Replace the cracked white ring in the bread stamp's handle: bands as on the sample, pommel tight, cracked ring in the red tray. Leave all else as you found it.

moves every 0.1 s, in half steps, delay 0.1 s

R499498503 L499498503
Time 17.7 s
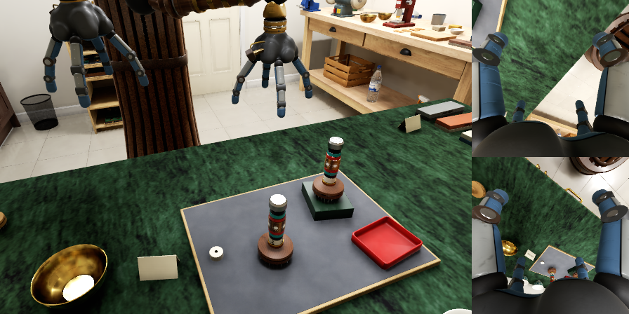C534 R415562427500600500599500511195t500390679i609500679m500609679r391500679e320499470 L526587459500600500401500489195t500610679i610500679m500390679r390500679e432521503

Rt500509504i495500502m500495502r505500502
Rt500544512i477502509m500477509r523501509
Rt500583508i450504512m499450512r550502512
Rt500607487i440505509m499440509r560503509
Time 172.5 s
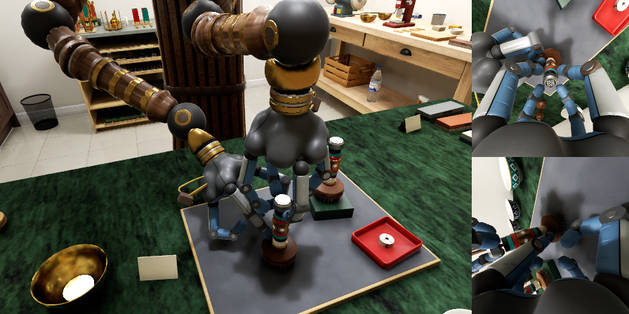C534 R514617355557562446513558580014t500500679i535500632m500534632r466500632e391530441 L520592349499600500595501531046t500533679i533500679m500467679r467500678e482533447

L501498502502404499500e493462488
L499498503502404499500
L500498504500404500500
L501496504500406500500e500480494
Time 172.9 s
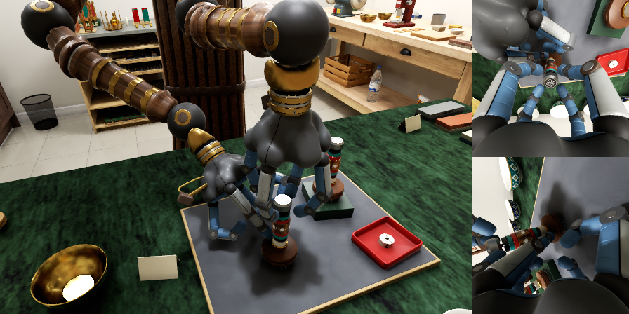C534 R514616355557562446513558580014t500500679i535500632m500534632r466500632e391530441 L520592349500600500548500588046t500533679i533500679m500467679r467500678e479527446

L501498502500408500500
L499498503500408500500
L500498504500408500500e503482492
L499496503500408500500
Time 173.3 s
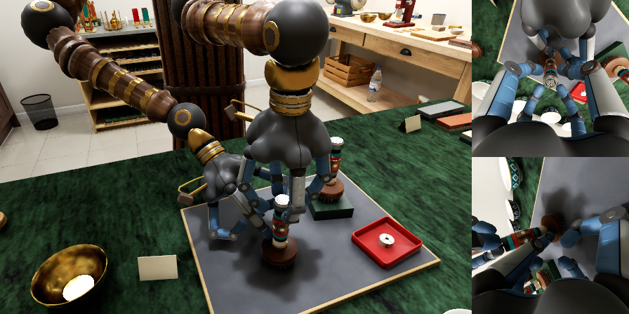C534 R514616355557562446513558580014t500500679i535500632m500534632r466500632e391530441 L520592349500600500477500597046t500533679i533500679m500467679r467500678e477524445

L501498502500408500500
L501498502500408500500
L501498504500406500500e505482492
R501500504 L500498504500406500500
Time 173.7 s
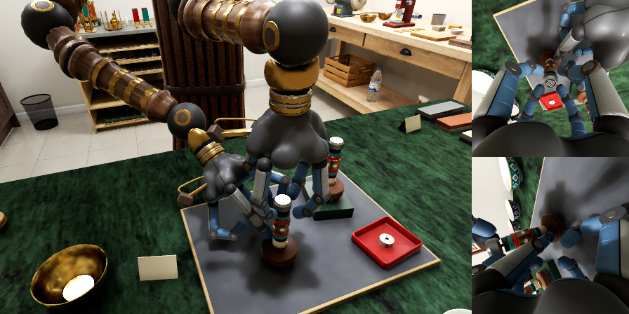C534 R514617355557562446513558580014t500500679i535500632m500534632r466500632e391530441 L520592349500600500419500558046t500533679i533500679m500467679r467500678e476521445

R501504504 L499498503500408500500
R501510502 L499496503500408500500
R501510502t500501499 L501496502500408500500t500495500i495500500m500506500r504500500e506476489
L501500502500408500500t500489500i489500500m500511500r510500500
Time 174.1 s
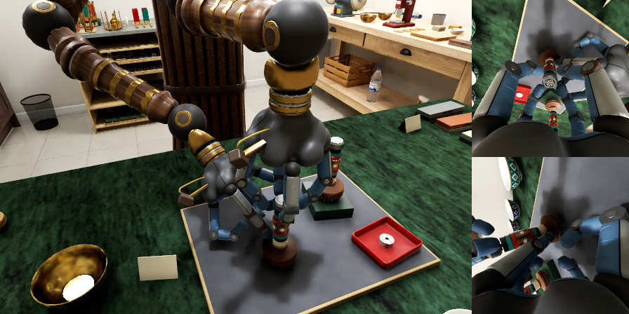C534 R514617355558561446513559580014t500500679i535500632m500534632r466500632e391530441 L520591349500600500401500490046t500533679i533500679m500467679r467500678e475518444

R500510500t500499500 L500500500500416500500t500498499i497500499m500504498r503500499e506484493
Rt500501499 L501500502500452500500t500493497i489500495m500511495r511500496
L501498502499486498500t500496500i499500500m500501500r503500500
Lt500498502i503500502m500497502r501500502
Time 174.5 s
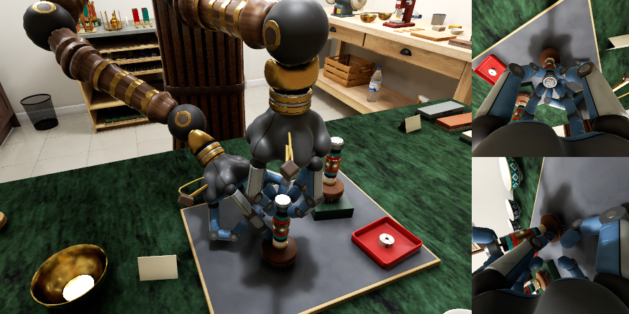C534 R514617355558561446513559580015t500499679i535500632m500534632r466500632e391531441 L520591349499600500422500438031t500526678i526500678m500475677r474500677e474514444

Lt500500499i497500499m500503499r501500500
L501500502500510500500t500495495i488500493m500513493r510500494
L501500502500544500500t500489492i480500489m500519489r517500489
L501498502500578500500
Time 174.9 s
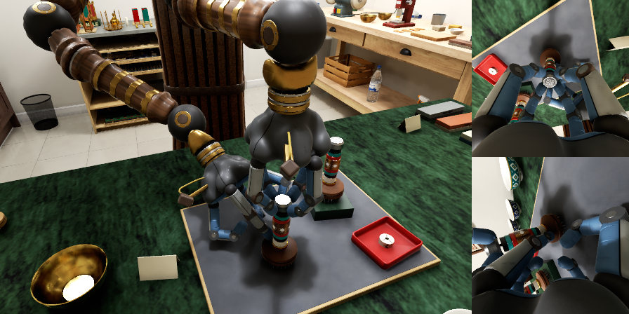C534 R514617355558561446513559580015t500499679i535500632m500534632r466500632e391531441 L520591349500600500421500439028t500524678i525500678m500476678r477500677e474515444

L501498504500592500500m500516491r515500492
L501498504500592500500
Rt500502499 L501498502500592500500t500490495
L501498502500592500500
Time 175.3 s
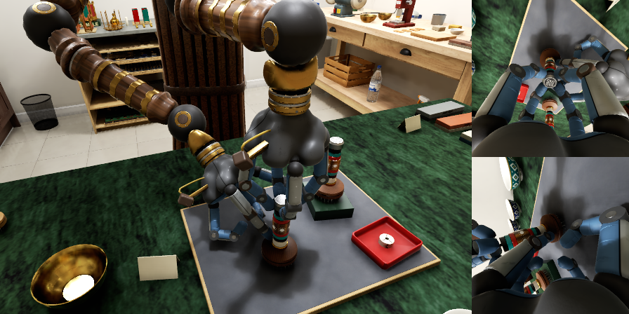C534 R514617355558561446513559580015t500499679i535500632m500534632r466500632e391531441 L520592349500600499400500500026t500523677i524500677m500477677r478500676e474518445

L501498504502592499500e517508493
L501498504502594499500
L503498501501594502500
L503498501501592502500
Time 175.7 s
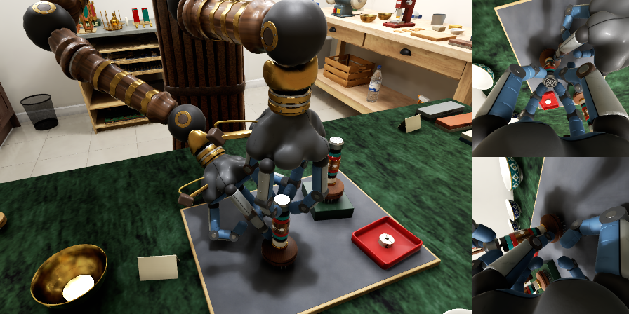C534 R514617355558561446513559580015t500500679i535500632m500534632r466500632e391531441 L520592349500600500432500573026t500523677i524500677m499477677r478500676e476522445

L501498502500592500500e516508496
L501498502500592500500
L501498502500594500500i483501491m501516491
L501498502500596500500e514510499
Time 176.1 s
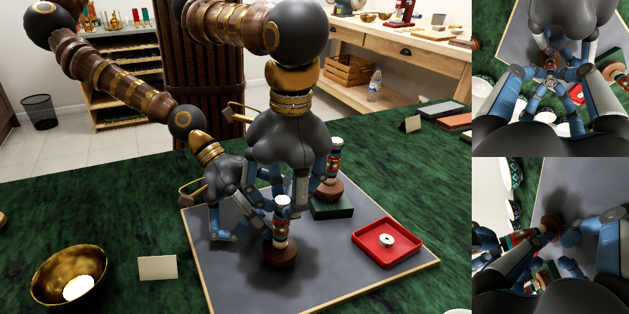C534 R514617355558561446513559580015t500499679i535500632m500534632r466500632e391531441 L520592349500600500496500600026t500523677i524500677m499477677r478500676e478526445

Rt500503499 L501498502500596500500
L501498502500596500500
L501498502500596500500e516512498
Rt500502499 L501498502500596500500
